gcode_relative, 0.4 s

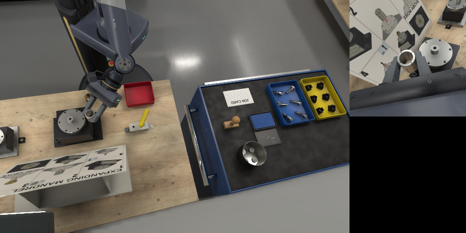R 306 -433 184, -8 -84 -54, -100 10 0, 34. Base. Camera 631 -583 936, -9 39 -92, 84 52 14

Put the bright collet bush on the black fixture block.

G91 G1 X-63.9 Y-33.6 Z-10.7 A0.0 B0.1 C-3.6 S0.0
